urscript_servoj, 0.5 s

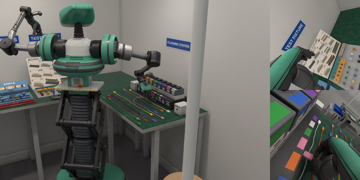R joints 56 68 -88 96 -112 101 -1, 303 -440 29, -2 -7 -100, -82 -57 6, 0, tips 18 40 106, 19 55 108, 7 43 71, -10 40 63, -21 39 57. L joints -5 86 53 104 90 -99 11, 371 467 510, 0 0 -100, -100 0 0, 96, tips 15 12 123, 21 -106 124, 4 -106 125, -13 -107 122, -28 -104 102. Torso joints 343. Base. Camera -1636 -569 763, 94 12 -32, 12 -99 0
servoj([0.9807, 1.1923, -1.5375, 1.6804, -1.9558, 1.7563, -0.0135]) # right
rq_move(255) # right
set_thumb([0.018, 0.040, 0.106]) # right
set_index([0.019, 0.055, 0.108]) # right
set_middle([0.007, 0.043, 0.071]) # right
set_ring([-0.010, 0.040, 0.063]) # right
set_little([-0.021, 0.039, 0.057]) # right
servoj([-0.0883, 1.5081, 0.9273, 1.8084, 1.5640, -1.7327, 0.1901]) # left
rq_move(0) # left
set_thumb([0.015, 0.012, 0.123]) # left
set_index([0.021, -0.106, 0.124]) # left
set_middle([0.004, -0.106, 0.125]) # left
set_ring([-0.013, -0.107, 0.122]) # left
set_little([-0.028, -0.104, 0.102]) # left
set_torso([0.343])
set_base([0.000, 0.000, 0.0000])

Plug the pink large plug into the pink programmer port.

servoj([0.9840, 1.1841, -1.5358, 1.6519, -1.9578, 1.7559, -0.0321]) # right
set_thumb([0.018, 0.045, 0.104]) # right
set_index([0.020, 0.049, 0.105]) # right
set_middle([0.007, 0.043, 0.070]) # right
set_ring([-0.010, 0.041, 0.062]) # right
servoj([-0.0896, 1.5117, 0.9254, 1.8082, 1.5656, -1.7298, 0.1925]) # left
set_base([0.000, 0.000, 0.0005])
